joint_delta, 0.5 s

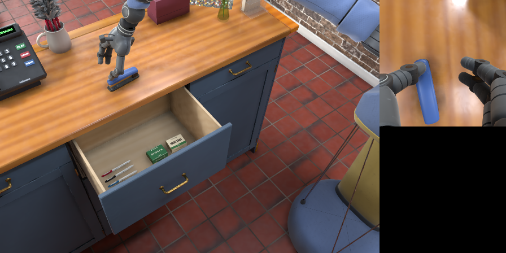R joints 126 64 -127 74 -67 1 -166, 881 -803 391, 42 -19 -89, -14 -98 15, 59, tips 0 -41 176, 15 41 178, -15 41 178. Torso joints 693. Camera 1201 219 1339, -35 -51 -78, -83 55 1

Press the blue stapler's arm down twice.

R475504499500522494499502t500498502i500500500m500500500 T499
